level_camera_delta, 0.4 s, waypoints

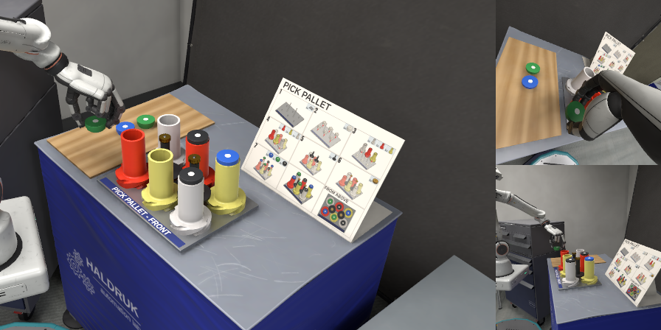R -367 880 1385, 0 100 1, 98 0 21, 51, tips 21 28 176, 34 100 178, 9 101 178, -14 60 80, -31 59 73. Base. Camera 1053, 4 59 81, 100 -6 0

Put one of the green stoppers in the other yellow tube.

R570448451499500500486t501515498i499491498m500492498r500502499l501500501 B500500500
